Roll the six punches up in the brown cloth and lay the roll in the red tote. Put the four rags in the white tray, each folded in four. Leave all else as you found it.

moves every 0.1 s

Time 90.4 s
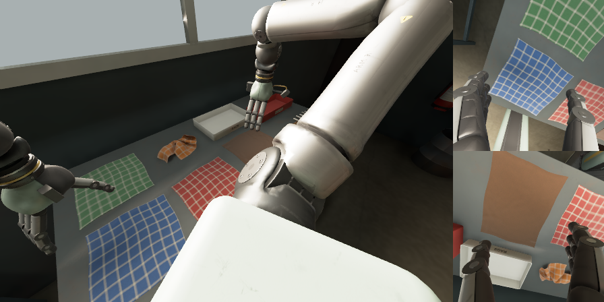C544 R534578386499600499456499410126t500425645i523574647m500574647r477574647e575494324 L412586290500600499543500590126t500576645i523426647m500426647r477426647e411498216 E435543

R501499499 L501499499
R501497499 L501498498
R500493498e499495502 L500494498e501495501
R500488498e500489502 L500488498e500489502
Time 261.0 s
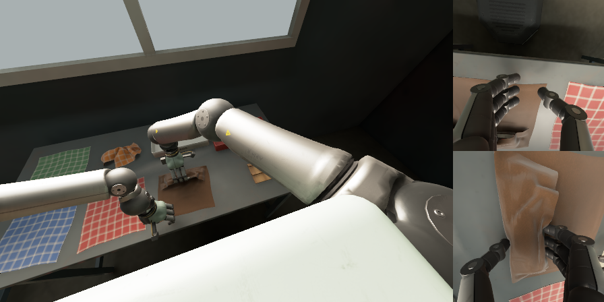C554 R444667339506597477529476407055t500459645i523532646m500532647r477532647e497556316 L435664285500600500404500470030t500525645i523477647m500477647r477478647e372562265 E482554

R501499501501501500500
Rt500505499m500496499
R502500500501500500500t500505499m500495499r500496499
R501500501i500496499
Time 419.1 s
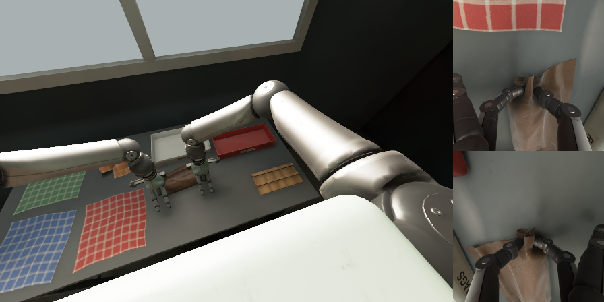C554 R471671339500600500529501404012t500483645i523603629m500513646r477598633e533557336 L423672322501600501471499596015t500517645i523397629m500484647r477397629e382555279 E482554

Rt500504500m500495500 Lt500499500m500505500
Rt500504500m500495500 Lm500505500
Rt500499500m500495500 L500503497m500505500
Rm500494500 Lm500506500
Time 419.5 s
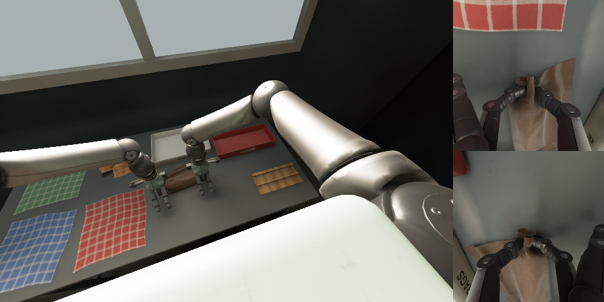C554 R471671339499600500529500404009t500483645i523603629m500510647r477598633e532557336 L424672322501600501471499596012t500518646i523397629m500488647r477397629e381555279 E482554

Rt500501500m500499500 Lm500506500
Rt500513495i500499501m500481491r500503498 Lt500498499m500502499
R502503500t500526488i500496504m500466477r500500499 Lt500485494i500502502m500519490r500502501
Rt500533481i500493506m500457465r500497503 Lt500473487i500505504m500535477r500505504
Ri500492506r500494505 L500502498t500466480i500506505m500543466r500506505
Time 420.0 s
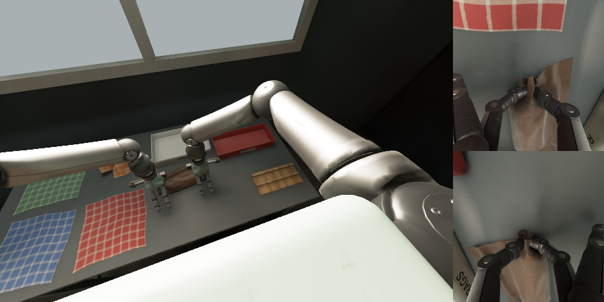C554 R471671339500600500529500404001t500487644i523599632m500506645r477598633e532557336 L424672322501600501471500596002t500513644i523399630m500493645r477400631e382555279 E482554

Ri500493505m500459467r500494505 Lt500470482i500506505m500541468r500506505
R503503499i500494505r500493505 L500502498i500506505r500506505
Ri500493504 Li500506505m500540469r500507505
Ri500493504r500495503 L501503498i500507505r500507504
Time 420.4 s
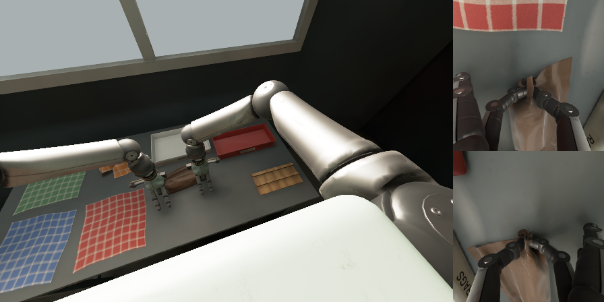C554 R471671339500600500529501404000t500487644i523591638m500506645r477590639e532557336 L424672322501600501471500596001t500512644i523406636m500494644r477407637e382555279 E482554

Ri500494504r500495503 Lr500507504
R502503499i500493504r500495503 Lr500507504
Ri500493504r500495503 Li500503502r500507504
Ri500497502r500496502 L501503499i500504502r500507504
